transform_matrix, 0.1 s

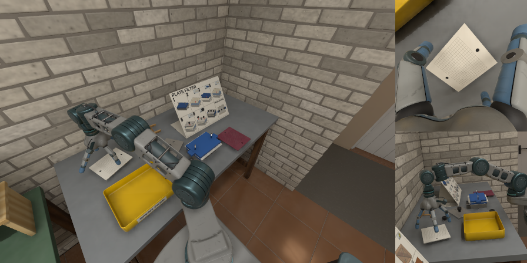R 705 93 80, 0 0 -100, 96 28 0, 160, tips 0 -89 158, 124 0 138, 0 90 158, -124 0 138. Base. Camera 1 106 704, 55 -51 -66, -69 -73 0
matrix: -0.276 0.961 -0.003 0.705 0.961 0.276 -0.001 0.093 0.000 -0.004 -1.000 0.080; gripper: 0.160; thumb: 0.000 -0.089 0.158; index: 0.124 0.000 0.138; middle: 0.000 0.090 0.158; ring: -0.124 0.000 0.138
base: 0.000 0.000 0.000

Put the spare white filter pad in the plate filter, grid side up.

matrix: -0.277 0.961 0.004 0.704 0.961 0.277 0.006 0.092 0.005 0.005 -1.000 0.044; index: 0.124 0.000 0.139; ring: -0.123 0.000 0.139
